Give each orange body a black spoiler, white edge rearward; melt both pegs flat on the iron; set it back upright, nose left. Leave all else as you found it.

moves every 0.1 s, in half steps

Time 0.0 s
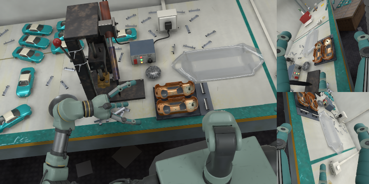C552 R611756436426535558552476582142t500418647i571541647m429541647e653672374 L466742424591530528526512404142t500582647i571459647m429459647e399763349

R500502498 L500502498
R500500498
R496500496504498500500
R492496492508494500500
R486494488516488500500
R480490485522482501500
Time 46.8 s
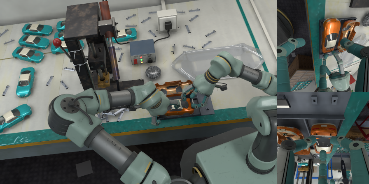C552 R523782452450587498462476410036t500475646i521515645m477514647e614762437 L494763430519591538443479579088t500552647i545474646m455474646e429681373

Rt500494503i507496503
Rt500494503
Rt500493503i508496503
R500518496
R500510496i509496503
R506494498502494498500t500493502
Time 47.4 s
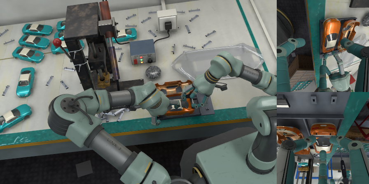C552 R523782452450587497462476411037t500474647i521513647m477514647e613761437 L494763430520591538443479579088t500552647i545474646m455474646e429681373

R518476501506484496500
R536460506519466491500i509498501
R555452512531442486500t500501499i502501500
R571452515544422479500t500504498i496503498 L504502498
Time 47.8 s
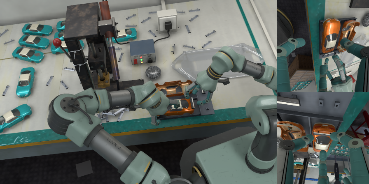C552 R528777453454589497476485404044t500468648i530510648m477514647e617754440 L494763430520591537443480579088t500552647i545474646m455474646e429681373

R583458518550410475500t500505498i494503498e554404528 L510504505496500502500
R589462520552404473500t500503499 L525512520489500507500
R591464518552402471500 L545520539481500515500
R591466520554400472500 L570530559472498522500
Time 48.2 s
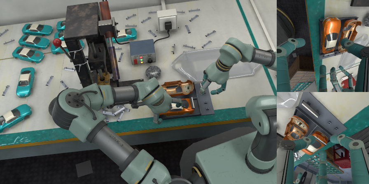C552 R542770457468595504527513405039t500472646i524513647m477514647e626739444 L497765432517593533443481580088t500552647i545474646m455474646e434680378

R591466518554400472500 L587538574464498528500
R587466518552404473500 L599544581460498529500
R579470517546412475500 L599548581460498529500
R563476512537430480500 L588552568464498526500
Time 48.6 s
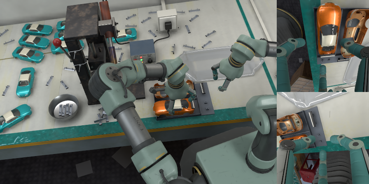C552 R557764460477596518575529440039t500473646i524513646m477514647e638725443 L511771445501599512445490583088t500552647i545474646m455474646e460681400

R542484507525454488500 L567558553473498520500
R522492501515474493500 L540558533483500513500
L517550515
L502536504
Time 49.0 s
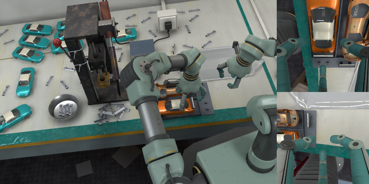C552 R562762462478595524587530461039t500473646i524513646m477514647e643721441 L520780451491600499445496583088t500552647i545474646m455474646e478689410

hold
R500500498
hold
L500502498
hold
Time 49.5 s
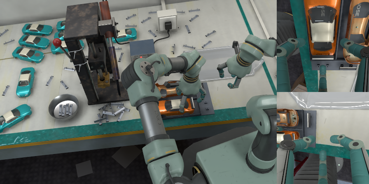C552 R562762462478595524587530461039t500473646i524513646m477514647e643721441 L519783452491600499445496584088t500552647i545474646m455474646e478691411

hold
hold
R498500498
R496500498
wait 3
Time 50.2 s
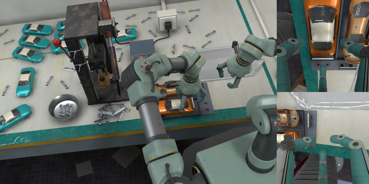C552 R562762462479595524587530461039t500473646i524513646m477514647e643721441 L519783452491600499445496584088t500552647i545474646m455474646e478691411

L496508498
L494518498500498500500
L490532497
L490538497
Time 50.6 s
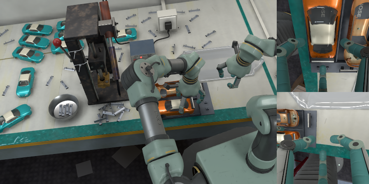C552 R562762462478595524587530461039t500473646i524513646m477514647e643721441 L518786451491600499445496583088t500552647i545474646m455474646e478692411

L492536497
L496526498
L498516498
Lt500496500i496502500m504502500
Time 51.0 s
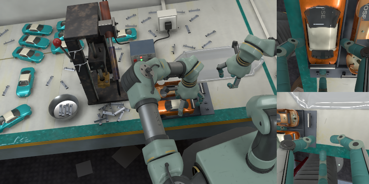C552 R562762462478595524587530461039t500473646i524513646m477514647e643721441 L518790451491600499444496583088t500551647i545474646m456474646e478696412

Lt500488500i489506500m511506500
Lt500488500
Lt500497500i495503500m504502500
Lt500491498i486511497m511506498
Lt500483496i476517493m520512494
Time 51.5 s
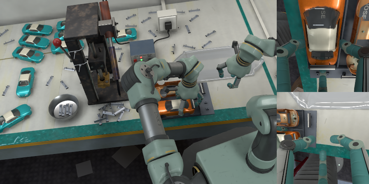C552 R562762462478595524587530461039t500473646i524513646m477514647e643721441 L518790451491600499444496583075t500546647i540475647m463479646e478696412

Lt500481495i475518492m522512493
Li476517493
Lm520511494
Li476518493
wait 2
L500494498
L500488498
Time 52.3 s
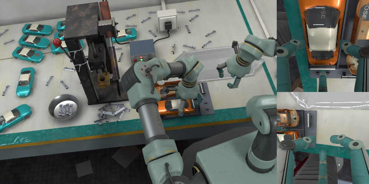C552 R562762462478595524587530461039t500473646i524513646m477514647e643721441 L518790451491600499444496583073t500546646i540476646m464479646e478696412

L500476498
L500466498
L500458498i477519493m520510494
L500456498
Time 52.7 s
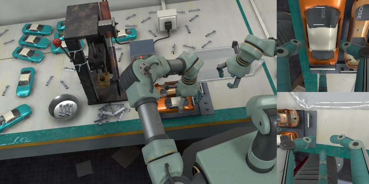C552 R562762462478595524587530461039t500473646i524513646m477514647e643721441 L518785451492600499444496583073t500546646i541476646m465479646e477693411

L500464498500500502500
L498474498
L498484498
hold
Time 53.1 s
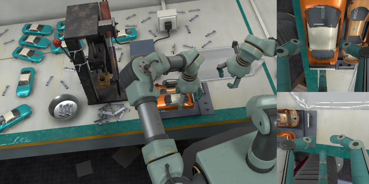C552 R562762462478595524587530461039t500473646i524513646m477514647e643721441 L518780452491600499445496583073t500546646i541477646m465479646e477689410

hold
L500500498
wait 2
L498494496504502500500
L497484492508506501500m518510495
L489474485518518497500
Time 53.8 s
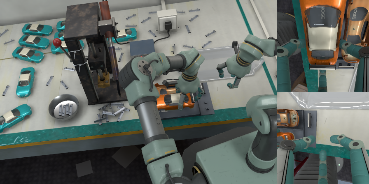C552 R562762462478595524587530461039t500473646i524513646m477514647e643721441 L518779451491600501445495583073t500546646i541477646m465479646e476688409

L483468479530530496500e448448464
L476468470543540493500e431442453
L474470466551548491500
L473472462553552492500i477519493
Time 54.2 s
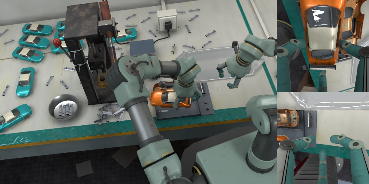C552 R562762462478595524587530461039t500473646i524513646m477514647e643721441 L514774448496597522462478590073t500546646i541477646m465479646e467680403

L473474462555554492500
L473474460555554492500
L473476460555556490500e368552431
L473476462555556490500e349594420
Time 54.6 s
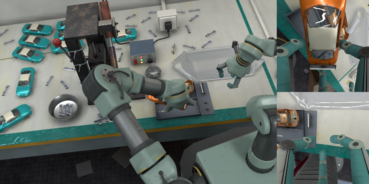C552 R562762462478595524587530461039t500473646i524513646m477514647e643721441 L510770443513586550488452587073t500546646i541477646m465479646e450678393

L470476464557556490500e338630401
L470474468557554490500e348656381
L472476468557552490500e363678362
L470476470557552492500
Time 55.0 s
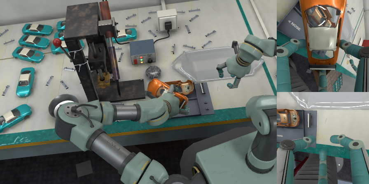C552 R562762462478595524587530461039t500473646i524513646m477514647e643721441 L507765438536566566509427568073t500546646i541477646m465479646e424702375

L466478470557552492500e416642346
L464478470557550494500t500480496i476520493m517510496e440606354
L464480470557546494500e461582371
L464484475554532500500e475568392
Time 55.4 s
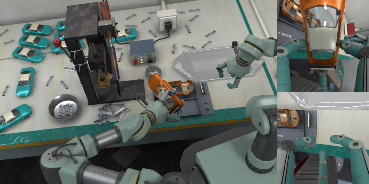C552 R562762462479595524587530461039t500473646i524513646m477514647e643721441 L502761434558543569521410538073t500546646i541477646m465480646e413722352

L463490479550516505500e488572407
L465496484545502509500e500588416
L467500486539492511500e509596422
L471504490533488510500e519604429
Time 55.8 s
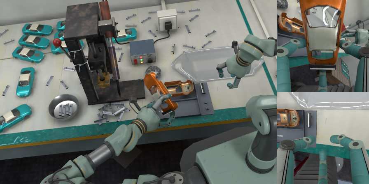C552 R562762462478595524587530461039t500473646i524513646m477514647e643721441 L496759431561526575526404512073t500546646i541477646m465480646e411735337

L472506492529484510500e529606434
R500500498 L472506494527482510500e536608436
R494500496502494500500 L470504492529480512500i476520492m516510496e549614433
R482498495504486500500 L466506492531478512500e563622428
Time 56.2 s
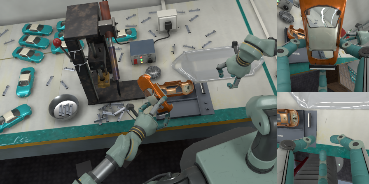C552 R562762462478595524587530461039t500473646i524513646m477514647e643721441 L491759430553516583531405499073t500546646i541477646m465480646e417752326

R470496492506476500500 L462508491535476514500e577626425
R457492491508466501500 L459508491539472517500e593628422
R429486485512444501500 L449510491547466519500e616632420
R397478481518422501500 L441512490555462522500e636628421
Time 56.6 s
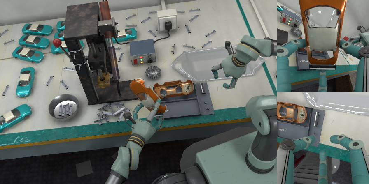C552 R555761460474594523593531479039t500473646i524514646m477514647e639720443 L484760429540502592540410484073t500546646i541477646m465480646e430773314

R371474477524404500500 L435514490561458524500e643616430
R361470477530396502500 L433516489562456526500
R359470476534394502500 L433516489562456526500e620574472
R359470474538394505500 L435516490560456526500e595556494
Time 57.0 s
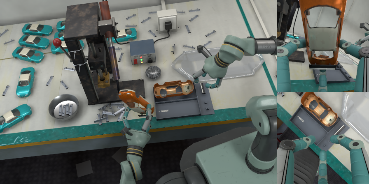C552 R533756457462590519588530536039t500473646i524514646m477514647e624717448 L473761428519474595558425468073t500546646i541477646m465480646e452790304

R359470474542396507500 L432514491561456524500t501480496i476521492m515509496e563540516
R357470474545398509500 L432512491562456526500e538528535
R357470474547400511500 L432512493562458526500e516520555
R359470474551402511500 L436510496560458526500e509518571
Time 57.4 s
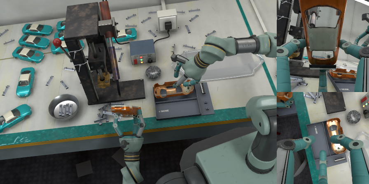C552 R509751453449585514551517584039t500473646i524514646m477514647e608715450 L461763426503444583576447462073t500546646i541477646m465480646e461795307

R359472474555404512500 L444506504553464522500e512518583
R363472475557408514500 L455500517543470517500
R375474478553416514500 L472490532527482512500
R395478481545430513500 L483484541516490507500
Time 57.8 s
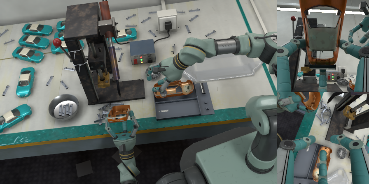C552 R486746449437577508500490599039t500473646i524514646m477514647e592713450 L452763428496424565587466465073t500546646i541477646m465480646e463798321

R429486487531452510500 L493478540
R460492491520472507500 L498476534
L501478522
L503484514
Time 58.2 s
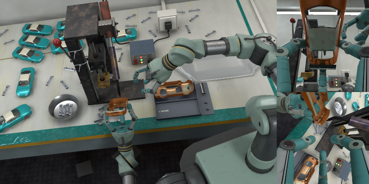C552 R476744447432574505479475595039t500473646i524514646m477514647e585712449 L451759434497422563588468466073t500546646i541477646m465480646e462798328

R502500498 L502490506
Lt501480496m514509496
hold
hold
hold
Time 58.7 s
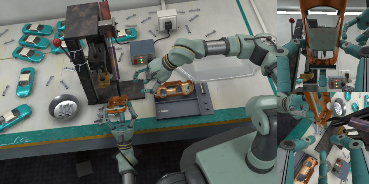C552 R476744447432573505479475595039t500473646i524514646m477514647e585712449 L451758435497422563588468466073t500546646i541477646m465480646e462798329

hold
hold
R504500498
L502500500
Lt501480496m513508497
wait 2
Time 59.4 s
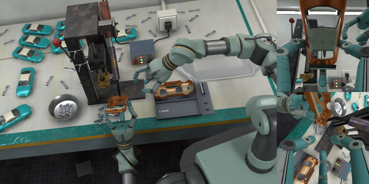C552 R476743447432573505479475595039t500473646i524514646m477514647e585712449 L451758435497422563588468466074t500546646i541477646m465480646e462798329

L489498511
L480494523498500498500
L478492525
L487490519
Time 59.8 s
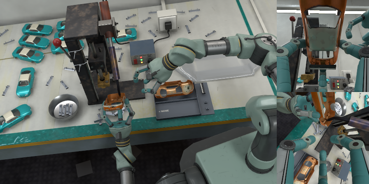C552 R476743447432573505479475595039t500473646i524514646m477514647e585712449 L448757438496423563588467466074t500546646i541477646m465480646e461797332

L495488508
L500486502
L502486500
L502488498
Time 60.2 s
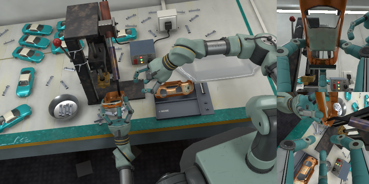C552 R476743447432573505479475595039t500473646i524514646m477514647e585712449 L448755439496423563588467466074t500546646i541477646m465480646e460796332

L502490498
L502492498
hold
hold
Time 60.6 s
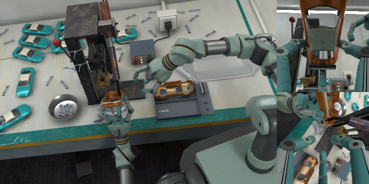C552 R476743447432573505479475595039t500473646i524514646m477514647e585712449 L448754439496423563588467466074t500546646i541477646m465480646e460796332

Lt501480496i477522492
hold
hold
hold
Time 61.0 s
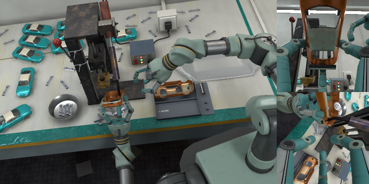C552 R476743447432573505479475595039t500473646i524514646m477514647e585712449 L448754439496423563588467466074t500546646i541477646m465479646e460796332

hold
hold
hold
hold
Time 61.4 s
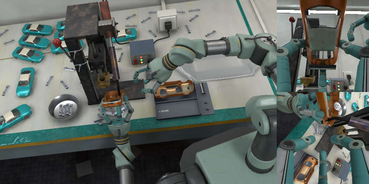C552 R476743447432573505479475595039t500473646i524514646m477514647e585712449 L448754439496423563588467466074t500546646i541477646m465479646e460796332

hold
hold
hold
hold
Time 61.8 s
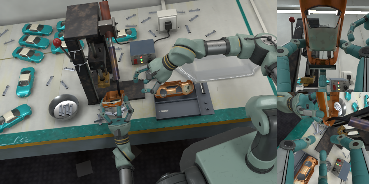C552 R476743447432573505479475595039t500473646i524514646m477514647e585712449 L448754439496423563588467466074t500546646i541477646m465479646e460796332

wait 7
Lt501481496i478522492m512508496
hold
hold
hold
hold
L500502498
L500506498
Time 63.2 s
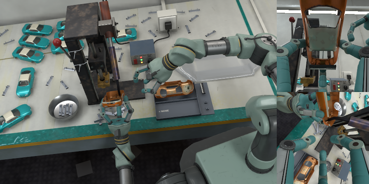C552 R476743447432573505479475595039t500473646i524514646m477514647e585712449 L448754439496423563588467466074t500546646i541477646m465480646e460796332

L500512498
L502516498
L506518496
L510516495
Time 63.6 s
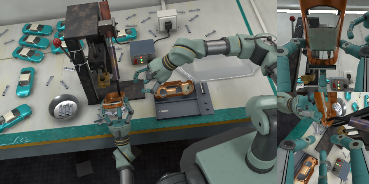C552 R476743447432573505479475595039t500473646i524514646m477514647e585712449 L448757439496423563588467466074t500546646i541477646m465480646e460796332

L518514493
L529510492
L536506494
L538502495
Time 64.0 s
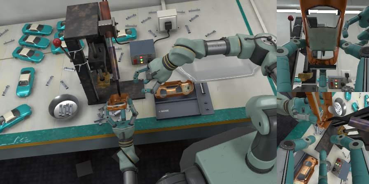C552 R476743447432573505479475595039t500473646i524514646m477514647e585712449 L453758438496423563588467466074t500546646i541477646m465480646e463798331

L530500498
L520500497
hold
L506500498
